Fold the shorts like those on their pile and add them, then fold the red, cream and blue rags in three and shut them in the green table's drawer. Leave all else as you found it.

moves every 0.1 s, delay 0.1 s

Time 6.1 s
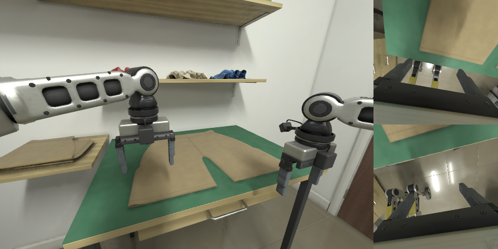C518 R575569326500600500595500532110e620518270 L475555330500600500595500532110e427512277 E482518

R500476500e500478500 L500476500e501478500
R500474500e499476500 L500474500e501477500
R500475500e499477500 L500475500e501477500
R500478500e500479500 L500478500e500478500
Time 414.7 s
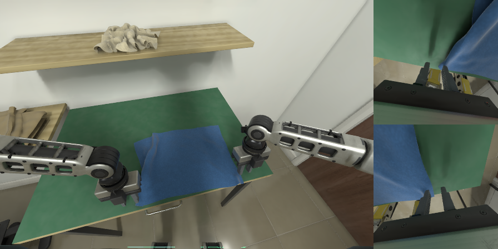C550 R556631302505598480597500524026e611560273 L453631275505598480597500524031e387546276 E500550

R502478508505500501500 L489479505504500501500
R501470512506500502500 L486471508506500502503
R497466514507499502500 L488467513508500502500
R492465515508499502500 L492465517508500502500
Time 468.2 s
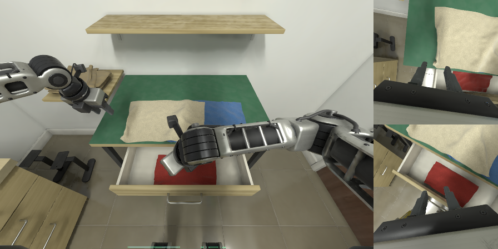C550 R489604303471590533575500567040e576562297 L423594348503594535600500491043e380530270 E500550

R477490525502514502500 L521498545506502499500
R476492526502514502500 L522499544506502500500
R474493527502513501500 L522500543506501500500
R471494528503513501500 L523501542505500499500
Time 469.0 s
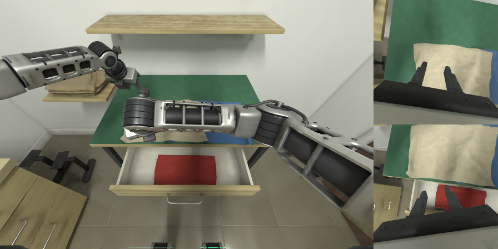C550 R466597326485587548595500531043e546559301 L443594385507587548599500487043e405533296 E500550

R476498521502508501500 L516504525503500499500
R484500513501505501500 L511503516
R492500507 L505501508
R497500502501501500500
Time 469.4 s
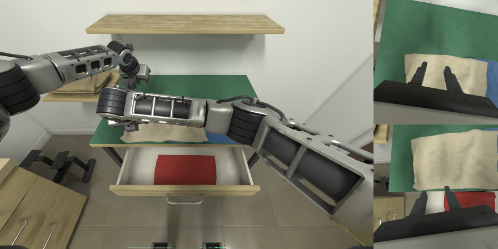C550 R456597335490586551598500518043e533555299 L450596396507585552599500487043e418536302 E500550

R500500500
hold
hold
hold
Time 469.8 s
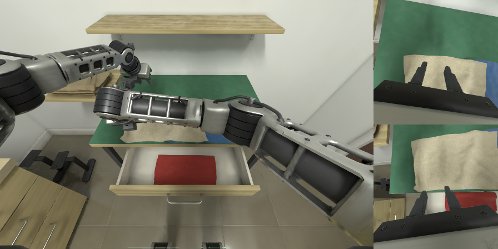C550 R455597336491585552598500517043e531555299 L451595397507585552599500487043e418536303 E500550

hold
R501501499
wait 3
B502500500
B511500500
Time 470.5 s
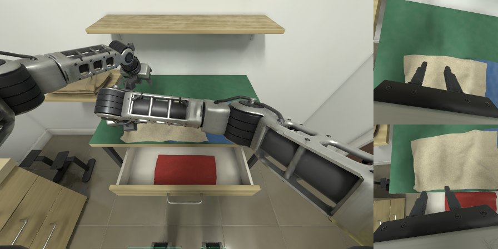C550 R455597335491585552598500517043e532555299 L451596397507585552599500487043e418536303 E500550

L500501500 B523500500
B532500501
B529500501
B516500500
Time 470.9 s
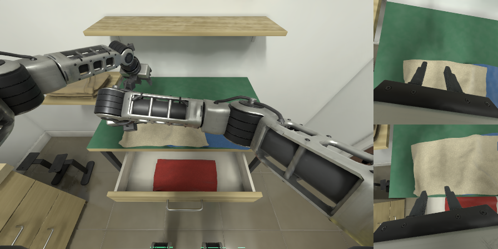C550 R455597335491585552598500517043e532555299 L451596397507585552599500487043e418536303 E500550

hold
L500497497501500500500
hold
hold
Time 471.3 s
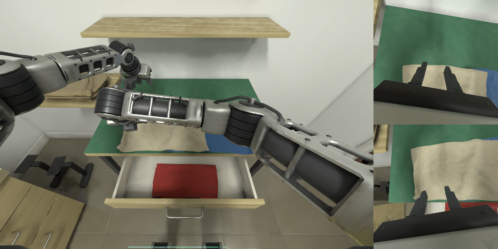C550 R455597336491585552598500517043e532555299 L451595397507585552599500487043e418536303 E500550

hold
R500500500
hold
hold
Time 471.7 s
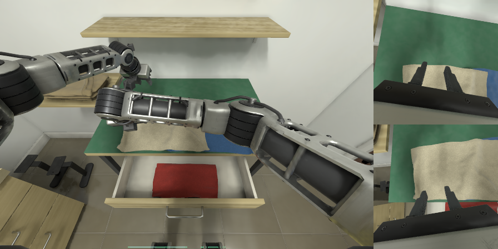C550 R455597336491585552598500517043e532555299 L451596397507585553599500487043e418536303 E500550

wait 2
R500501500 L500501500
R500506500e500506500 L500506500e500506500
R500514500e500514500 L500514500e500514500
R500522500e500521500 L500522500e500521500
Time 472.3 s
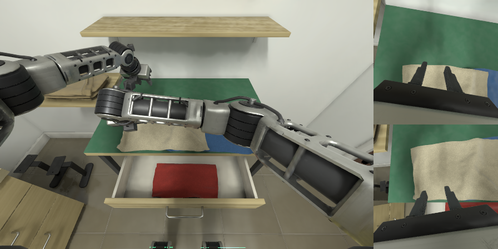C550 R455598336491585552598500517043e532554299 L451596397507585553599500487043e418536303 E500550

R500526500e500524499 L500526500e501524500
R500525500e500523499 L500526500e501524500
R500522500e500521500 L500522500e500521500
R500521501e500521500 L500521500e500521500
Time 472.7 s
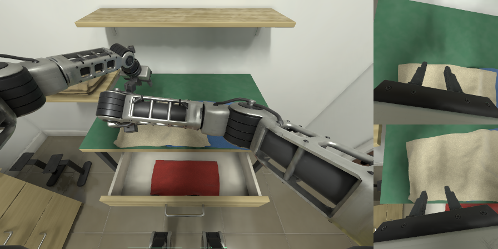C550 R455599335491585552598500517043e532555298 L451598396507585552599500487043e418536303 E500550

R500520501e500521500 L500520500e500521500
R500520500e500521500 L499521500e500521500
R500520500e500521500 L500520500e500520500
R500521500e500521500 L500520500e500520500
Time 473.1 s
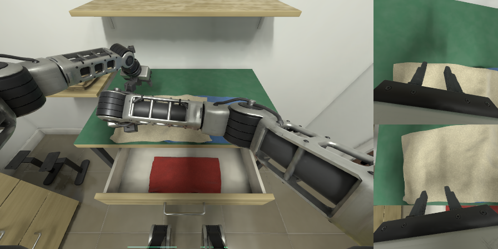C550 R455599336491585552598500517043e532555298 L451598396507585552599500487043e418536303 E500550

R500519500e500520501 L500519500e500520500
R500515500e500518502 L500515500e499518500
R500507500 L500507500e499510500
L500501500
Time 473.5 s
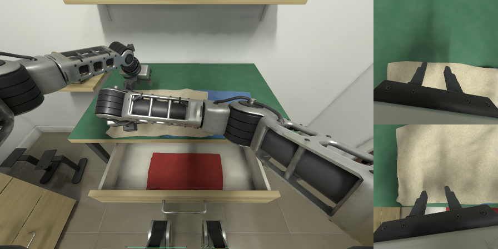C550 R455597336491585552598500517043e532554299 L451596396507585552599500487043e418535303 E500550

hold
hold
hold
hold
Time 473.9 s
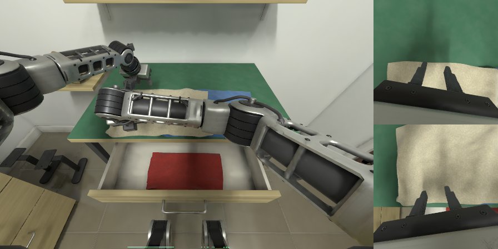C550 R455597336491585552598500517043e532555299 L451596396507585553599500487043e418536303 E500550

R500502499 L500502500
R499504499 L500505500
R499505499 L500506500
R499505499 L500506500
R499505499 L500506500
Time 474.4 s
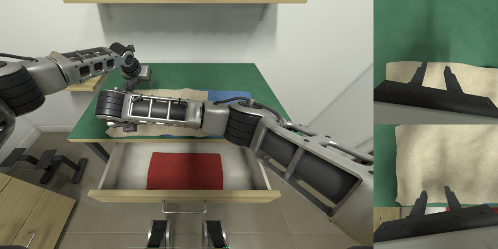C550 R455599335491585552598500517043e532556298 L451597396507585553599500487043e418537303 E500550

R499505499 L500506500
R499504499 L500506500
R499504499 L500506501
R499505499 L501506501
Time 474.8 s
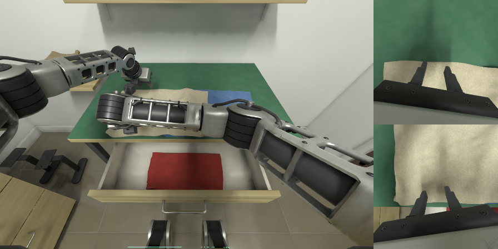C550 R455601335491585552598500517043e531557298 L451600396507585552599500487043e419538303 E500550

R499505499 L501506500
R499505499 L500506500
R498505499 L500506500
R499505499 L500506500
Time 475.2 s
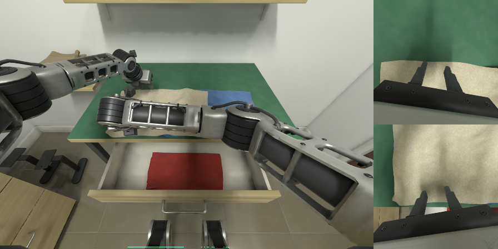C550 R454602335491585552598500517043e531558297 L451602397507585553599500487043e420540303 E500550

R499505499 L500506500
R500505500 L500505500
R500504500 L501504500
R500504500 L500504500
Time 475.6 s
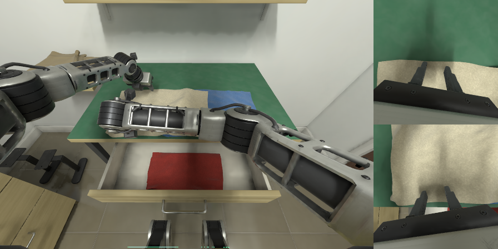C550 R454605334491585552598500517043e530558297 L451605397507585553599500487043e420541303 E500550

R500504500 L500505500
R500505500 L500505500
R500505500 L500504500
R500505500 L500504500
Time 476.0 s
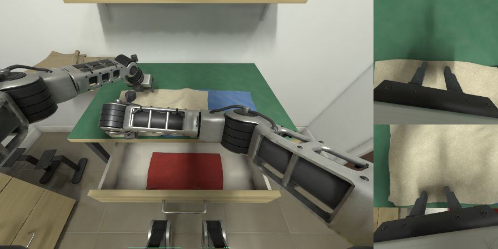C550 R454606334491585552598500517043e530559296 L451607397507585552599500487043e421542303 E500550

R500504500 L500505500
R500500500 L500501500
hold
hold
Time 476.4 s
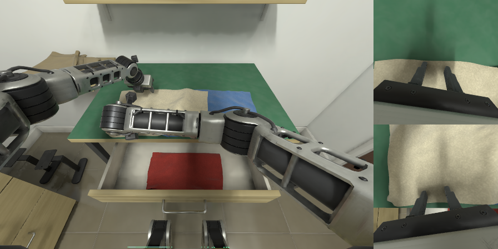C550 R454607334491585552598500517043e530560296 L451607397507585553599500487043e421543303 E500550

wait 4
R500501500
R500503500 L500502500
R500504500
R500504500500499500495 L500503500500500500495
hold
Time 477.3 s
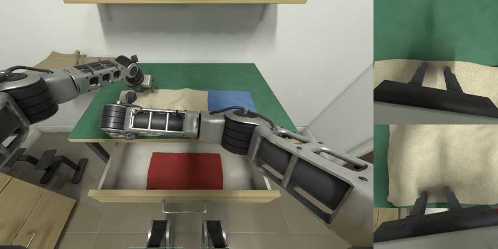C550 R454607334491585552598500517043e530560296 L451607397507585553599500487043e421543303 E500550

hold
L500504500
R501503500500500500494 L500504500499500500495
hold
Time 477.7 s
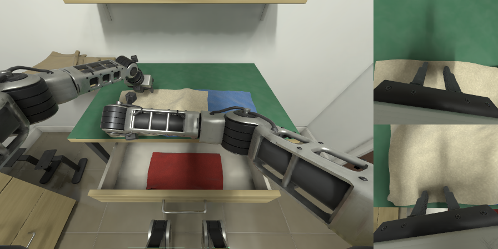C550 R454607334490585552598500518034e531560296 L451607397507584553599500487035e421543303 E500550

R501503501499500499495 L501504500499500500494
R500504501
R500504501499501500495 L501503500500500500495
hold
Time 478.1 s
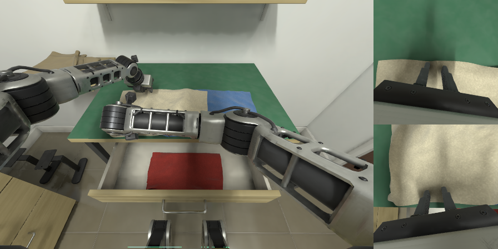C550 R453607334490585552598500518025e530560296 L451607397507585553599500487026e422543303 E500550

R501503501500500500495 L500504500499500500495
hold
R501504501500500499494 L500504500500500500494
hold
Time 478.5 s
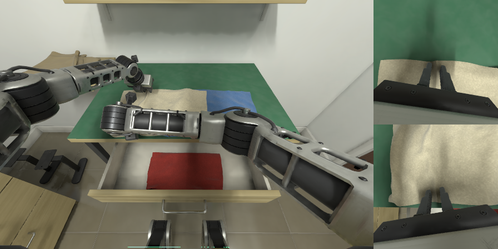C550 R454607334490584553598500518016e531560296 L451607397507585553599500487016e422543303 E500550

R500504500499500500495 L500504500499501500495
hold
R501504500499500500494 L501504500499500500494
R501504500499500499494 L501504500500500500494
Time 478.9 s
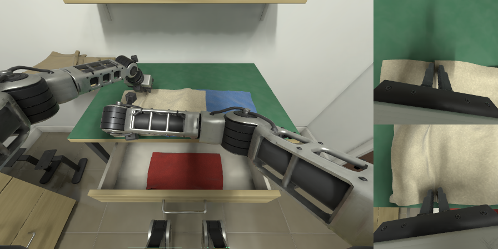C550 R454607334490584553598500518004e531560296 L451607397507585553599500487005e421543303 E500550

hold
hold
hold
hold
R500503500
hold
hold
R500504500
hold
hold
hold
hold
R500503500
hold
hold
R500504500
hold
hold
hold
R500503500
hold
hold
R500504500
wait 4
R500503500
hold
hold
R500504500
hold
hold
hold
R500503500
hold
hold
R500504500
hold
hold
hold
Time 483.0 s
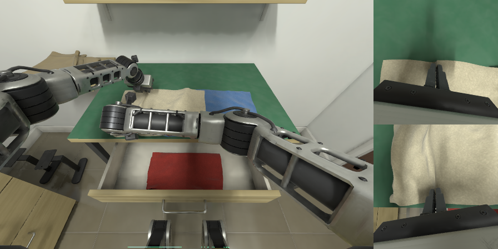C550 R454607334491585552598500518004e530560296 L451607397507585553599500487004e421543303 E500550

R500503500
hold
hold
R500504500
hold
hold
hold
R500503500
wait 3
L500503500
R500502500 L500502500
R500501500 L500501500
R500500500 L500500500
L499500500
R500500500500500500495 L499500500500500500495
hold
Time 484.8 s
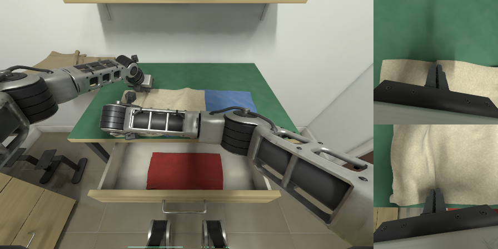C550 R454607334491585552598500518003e530560296 L451607397507585553599500486003e421542303 E500550

hold
hold
hold
R500498500 L500498500
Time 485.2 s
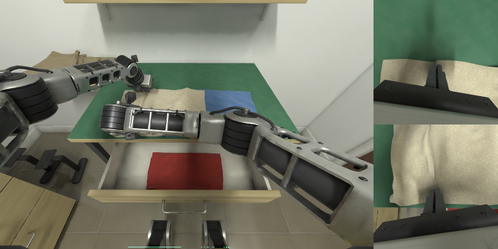C550 R454607334491585552598500518002e530560296 L451607397507585553599500486002e421542303 E500550

R500493500e501493500 L500493500e501493500
R500485500e501485500 L500485501e501485500
R500479500e500479500 L500478501e501479500
R500474500e500477501 L500474500e499476500
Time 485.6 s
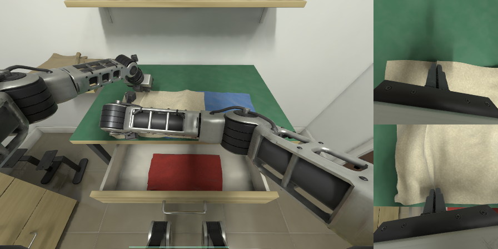C550 R454606334491585552598500518002e530561296 L451606397507585553599500486002e421543303 E500550

R500474500e500477501 L500474500e498476500
R500478500e500479500 L500478500e499479500
R500480500e500480500 L501481500e501480500
R500481500e500480500 L500481500e501481500
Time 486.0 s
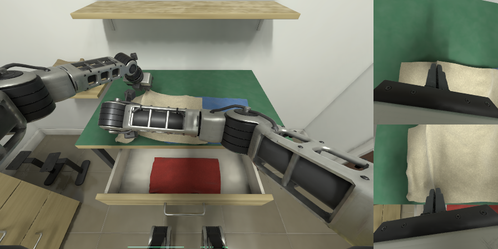C550 R454605334491585552598499518002e530560297 L451605397507585553599500487002e421543303 E500550

R500480500e500480500 L500480500e500480500
R500481500e500480500 L500481500e500480500
R500481500e500481500 L500481500e500480500
R500482500e500481500 L500482500e501481500
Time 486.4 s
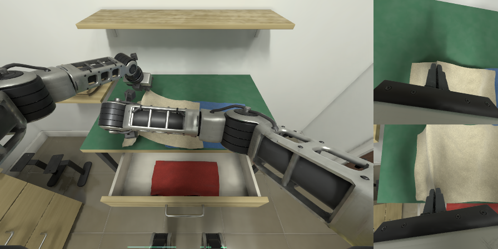C550 R454605334491585552598500518002e531560297 L451605397507585553599500486002e421542303 E500550

R500485499e500482499 L500485500e502483500
Re500489499 Le503490500
R500499500
hold
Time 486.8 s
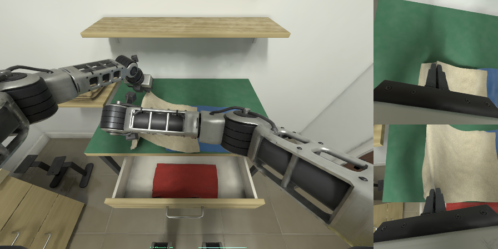C550 R454607334491585552598500518002e530560296 L451607397507585553599500486002e421542303 E500550

hold
hold
hold
hold
R503497500 L502496500500499500500
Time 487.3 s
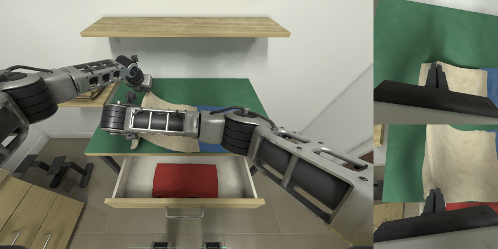C550 R454607334491585552598500518002e530560296 L451607397507585553599500486002e421542303 E500550

R506493499 L505493500
R511489499499499500500 L510489500499499500500
R514485499 L514486499499498500500
R517483498499498500500 L516482498499497500500
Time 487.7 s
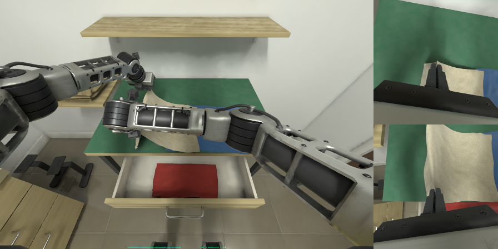C550 R457603334490585551598500519002e533559297 L454603397506585552599500488002e422541303 E500550

R519481497499498500500 L516481498
R520481498499498500500 L515481497499498500500
R519482498499498500500 L514481497499497500500
R519482497 L513481497499497500500
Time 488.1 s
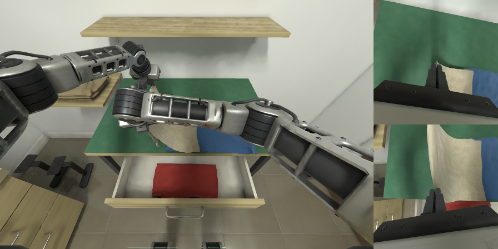C550 R465596333488586550598501522002e542558301 L460595395504586551600500492002e424537305 E500550

R520482497499498499500 L513482497499498499500
R520482497498497499500e519490506 L511482496499497499500
R519482496498497499500 L510482495498496500500
R519482496498496499500 L510481495498495500500
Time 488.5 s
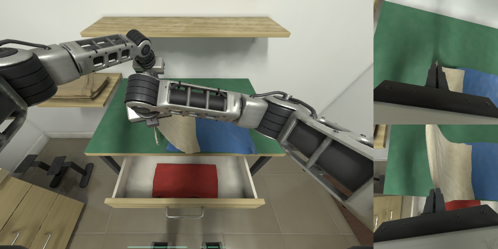C550 R473588332487587548597500525002e550556303 L465588394502587550600499496002e426533305 E500550

R520482496498495499500 L510482495498494500500
R520482495498494499500 L509482494498494500500
R520482495498494499500 L508482493497494500500
R520482495498494499500 L508482492498493500500e507485501
